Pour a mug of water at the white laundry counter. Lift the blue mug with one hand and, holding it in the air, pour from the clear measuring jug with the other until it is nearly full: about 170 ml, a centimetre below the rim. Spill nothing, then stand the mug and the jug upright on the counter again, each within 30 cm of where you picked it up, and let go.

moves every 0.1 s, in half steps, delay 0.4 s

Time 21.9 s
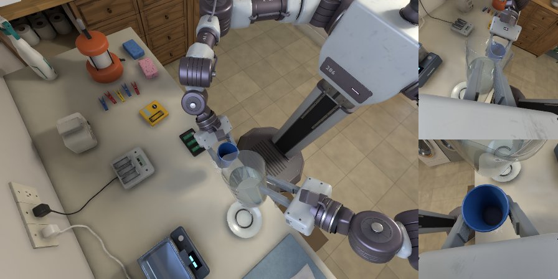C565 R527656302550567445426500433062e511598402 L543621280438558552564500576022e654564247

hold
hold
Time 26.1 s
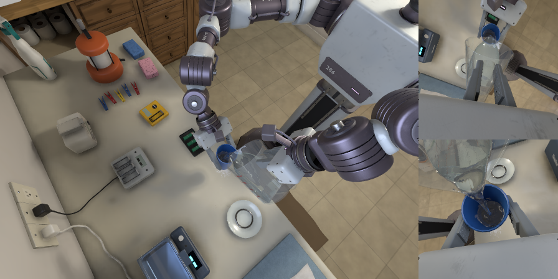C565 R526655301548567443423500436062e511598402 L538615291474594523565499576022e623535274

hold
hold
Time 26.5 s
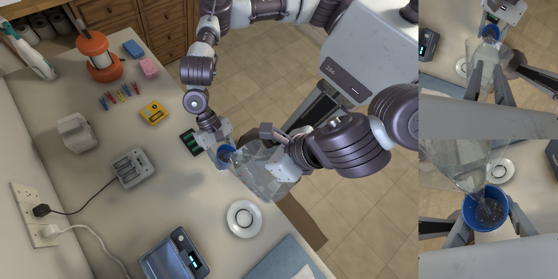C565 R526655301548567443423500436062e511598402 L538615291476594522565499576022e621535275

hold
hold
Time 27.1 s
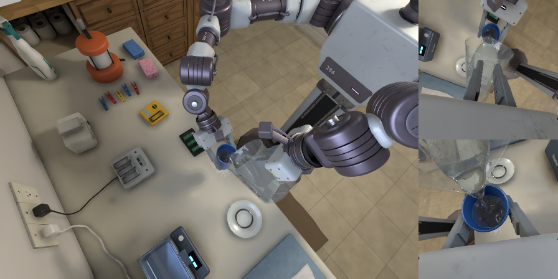C565 R526655301548567443423500436062e511598402 L538615291476594522565499576022e621535275

hold
hold
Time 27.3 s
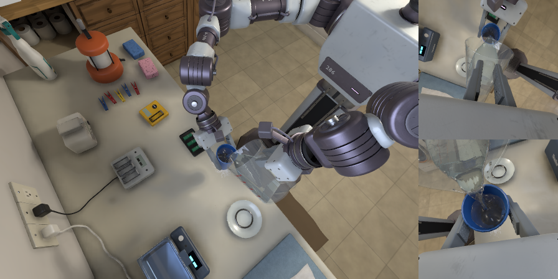C565 R526655301548567443423500436062e511598402 L538615292476594522565499576022e621535275

L503494503497500497500
L500494506496500496500
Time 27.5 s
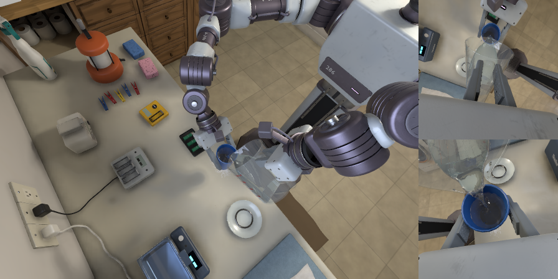C565 R526655301548567443423500436062e511598402 L538615291476594522565499576022e621535275

L497492508494500494500
hold
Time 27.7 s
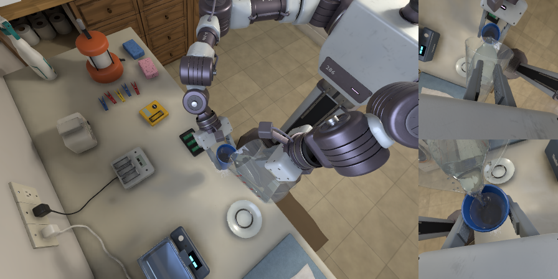C565 R526655301548567443423500436062e511598402 L538615291476594522565499576022e621535275

L507500496504500507500
L518508487514500517500
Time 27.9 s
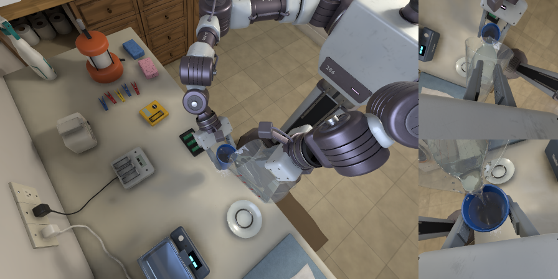C565 R526655300548567443423500436062e511598402 L538615292477595521565499576022e620534277

L527512482520500523500
L528514480521500524500
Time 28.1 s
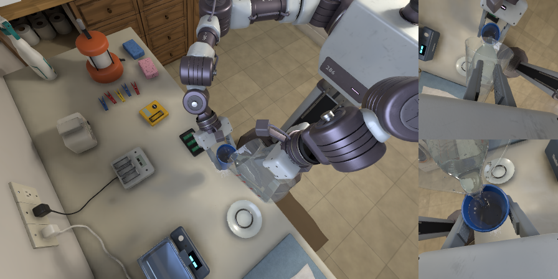C565 R526655301548567443423500436062e511598402 L537614292479596520565499576022e618534279

L524512485521500524500
L521514487520500520500e552550445
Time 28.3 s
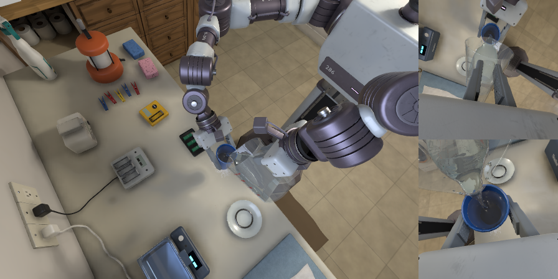C565 R525655301548567443423500436062e511598402 L537615292475594522565500576022e623536273

L516510493517500517500e540542461
L513506496510500513500
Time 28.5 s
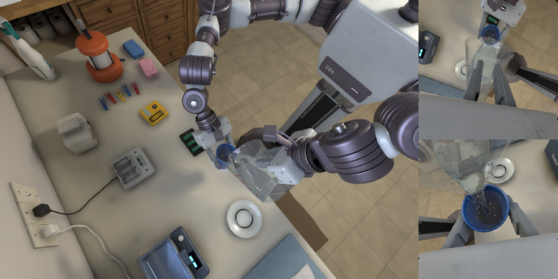C565 R526655301548567443423500436062e511598402 L539616290467590528565500576022e631541265

L507502499504500507500
hold
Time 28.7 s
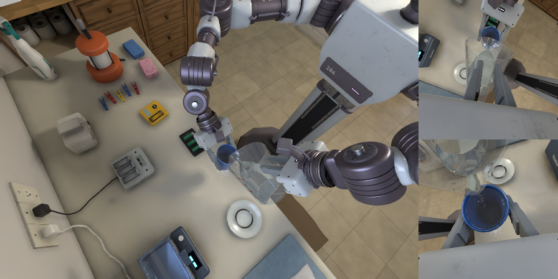C565 R526655300548567443423500436062e511599402 L542618288459584535565500576022e637546259

L503496503
hold
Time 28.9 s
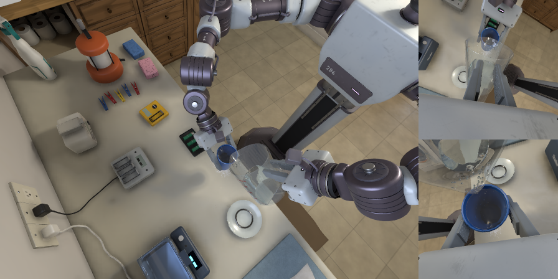C565 R526655300548567443423500436062e511599402 L543620287455580540565499576022e641549256

hold
hold
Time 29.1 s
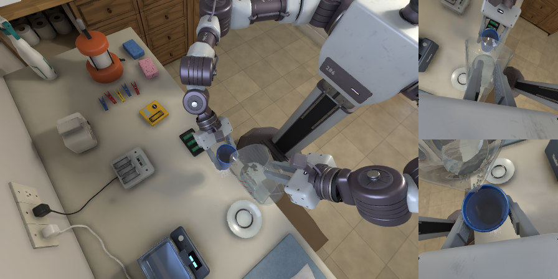C565 R526655300548567443423500436062e511599402 L543620287453578540565500576022e642550255

hold
hold
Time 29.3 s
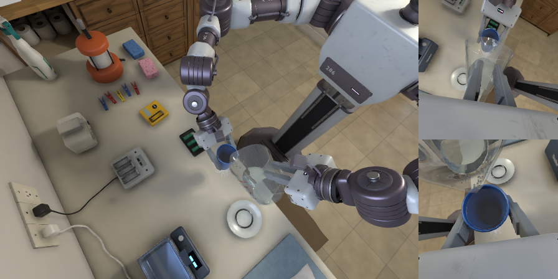C565 R526655300548567443423500436062e511599402 L543620287453579540565500576022e642550255

hold
hold
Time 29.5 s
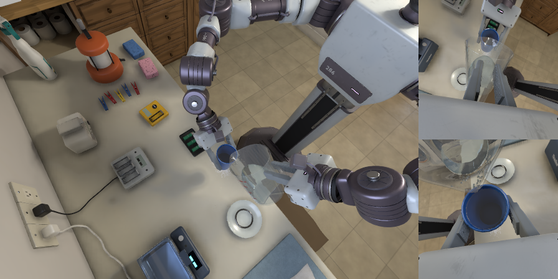C565 R526655300548567443423500436062e511599402 L543620287453579540565500576022e642550255

hold
hold
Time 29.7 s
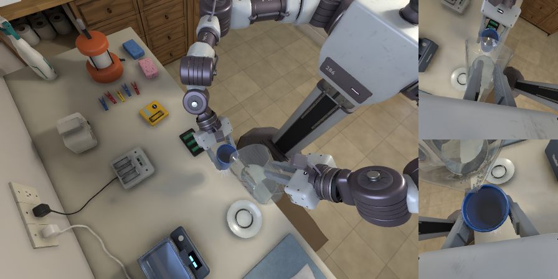C565 R526655300548567443423500436062e511599402 L543620287453579540565500576022e642550255

hold
hold
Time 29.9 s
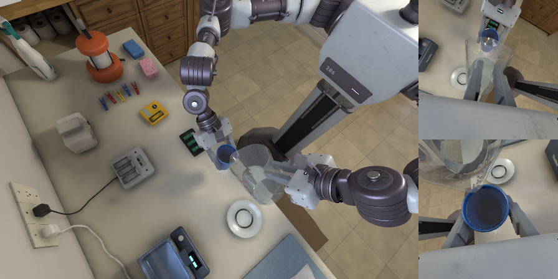C565 R526655300548567443423500436062e511599402 L543620287453579540565500576022e642550255

hold
hold
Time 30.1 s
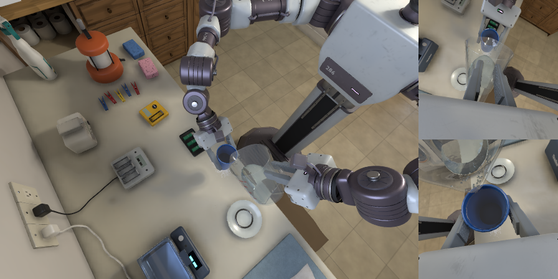C565 R526655300548567443423500436062e511599402 L543620287453579540565500576022e642550255

hold
R503498506 L504496499503500503500
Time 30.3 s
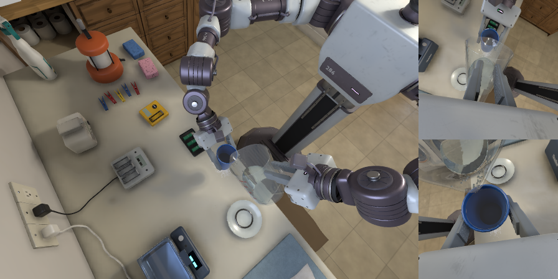C565 R526655300548567443423500436062e511599402 L543620287453579540565500576022e642550255

R504498507500496500500 L506496494506500506500
R508500511500492500500 L500498489511500511500
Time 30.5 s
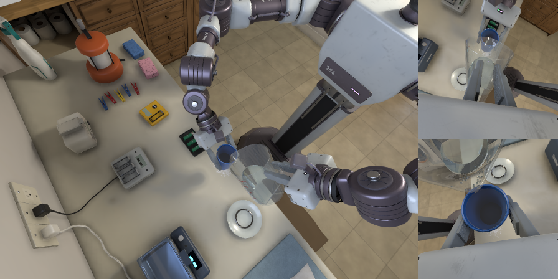C565 R526655300548567443423500436062e511599402 L543620287453579540565500576022e642550255

R511504514500488500500 L487498484515500518500
R514512520500484500500 L460506477521498524500
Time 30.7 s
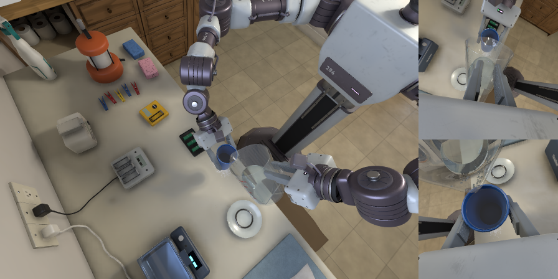C565 R526655300548567443423500436062e511599402 L543620287453578540565500576022e642550255

R515520524500480500500 L434516476523498528500
R513528527499480501500 L421530477523498528500
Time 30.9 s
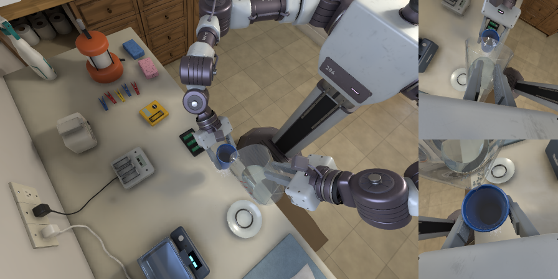C565 R526655301549567444424500435062e511598402 L543620286451576542565499576022e644553253

R513534527499482501500 L419540479524496530500e449598486
R511540523500484500500 L424552480523496528500e445604493
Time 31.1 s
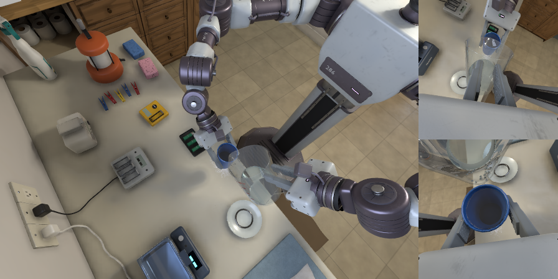C565 R527656303551567446427500432062e511598401 L541620284446570547565499576022e645559250

R511542517500486500500 L434562481523496528500e443612500
R508540511500490500500 L451574481523498528500
